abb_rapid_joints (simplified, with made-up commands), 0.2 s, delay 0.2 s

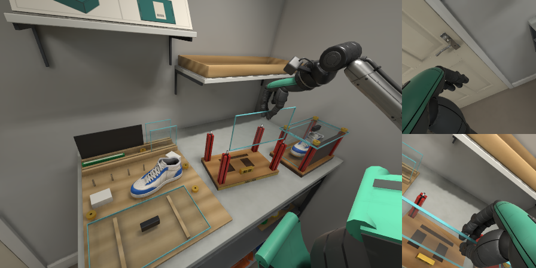R joints 115 119 -76 116 84 -80 16, 338 -553 289, 8 -2 -100, 94 -33 8, 0, tips 15 39 124, 24 53 125, 6 53 125, -10 43 56, -22 42 51. L joints 90 67 -38 116 79 -106 40, 445 285 371, 0 1 -100, -100 0 0, 96, tips 15 12 123, 21 -106 124, 4 -106 125, -13 -107 122, -28 -104 102. Torso joints 238. Base. Head -42 26. Camera 128 -61 492, 61 -60 -52, -66 -75 9
T_ROB_R: MoveAbsJ [115.3,118.5,-76.3,116.3,84.4,-79.5,15.5], v10, fine, tool0;
T_ROB_R: g_MoveTo 0.0;
T_ROB_R: Set_thumb [15.0,38.5,123.8];
T_ROB_R: Set_index [23.7,53.3,124.9];
T_ROB_R: Set_middle [6.2,53.2,124.6];
T_ROB_R: Set_ring [-9.9,43.2,55.7];
T_ROB_R: Set_little [-21.8,41.9,50.9];
T_ROB_L: MoveAbsJ [90.1,66.6,-37.9,116.0,79.2,-106.0,40.0], v10, fine, tool0;
T_ROB_L: g_MoveTo 96.0;
T_ROB_L: Set_thumb [15.1,12.0,123.1];
T_ROB_L: Set_index [21.1,-105.7,124.2];
T_ROB_L: Set_middle [4.0,-106.2,125.3];
T_ROB_L: Set_ring [-12.5,-106.9,121.5];
T_ROB_L: Set_little [-28.1,-104.4,102.2];
Set_torso [238.0];
Set_base [0.0,0.0,0.0];
Set_head [-41.7,25.9];

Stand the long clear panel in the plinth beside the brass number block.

T_ROB_R: MoveAbsJ [114.3,120.7,-78.8,117.9,83.3,-76.2,15.8], v50, fine, tool0;
T_ROB_R: Set_thumb [15.1,47.6,120.7];
T_ROB_R: Set_index [22.6,48.6,123.1];
T_ROB_R: Set_middle [5.5,48.8,122.9];
T_ROB_R: Set_ring [-10.0,43.5,55.6];
T_ROB_R: Set_little [-21.5,41.9,50.9];
T_ROB_L: MoveAbsJ [90.1,66.7,-37.9,116.0,79.2,-106.0,40.0], v10, fine, tool0;
